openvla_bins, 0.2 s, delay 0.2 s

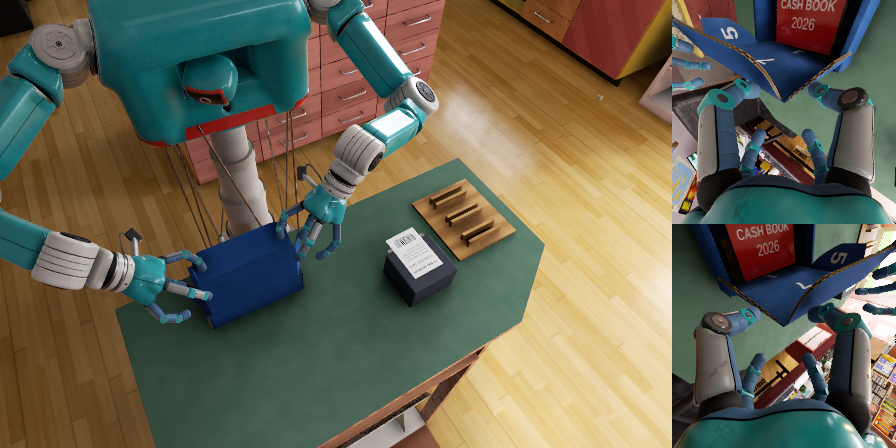R -256 118 791, 61 31 73, 74 11 -66, 70, tips 0 -42 123, 41 0 123, 0 42 123, -42 0 123. L -66 39 852, -50 78 37, 0 -43 90, 70, tips 0 42 123, 41 0 123, 0 -41 123, -41 0 123. Base. Camera 918, 1 -59 -81

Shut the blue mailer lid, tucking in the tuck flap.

129 128 134 152 155 126 141 128 128 128 128 128 128 128 128 128 128 128 128 125 130 132 121 95 135 141 128 128 128 128 128 128 128 128 128 128 128 128 128 128 128
